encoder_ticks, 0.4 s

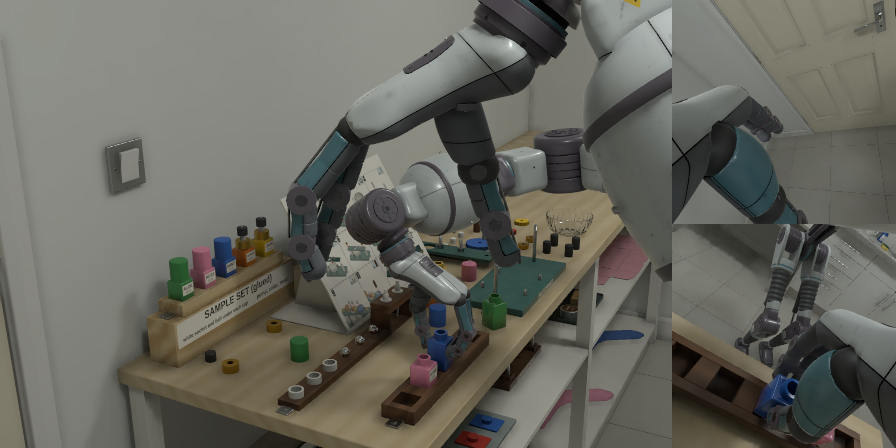R joints 109 61 -85 97 117 -102 -111, 604 -344 72, 0 -2 -100, -87 49 -1, 30, tips 21 33 153, 34 83 155, 9 83 155. L joints 117 55 -35 99 70 -112 29, 699 398 517, 0 0 -100, -100 0 0, 119, tips 21 14 152, 30 -130 154, 6 -130 154. Torso joints 396. Base. Camera 731 994 733, 4 -95 -31, -100 -3 -3
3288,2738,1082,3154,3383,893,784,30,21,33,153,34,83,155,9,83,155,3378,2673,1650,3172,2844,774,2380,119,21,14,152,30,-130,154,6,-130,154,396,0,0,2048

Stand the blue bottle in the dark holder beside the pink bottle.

3271,2735,1081,3149,3370,906,774,15,25,67,141,32,64,150,8,66,148,3378,2673,1650,3172,2844,774,2381,119,21,14,152,30,-130,154,6,-130,154,396,0,0,2048
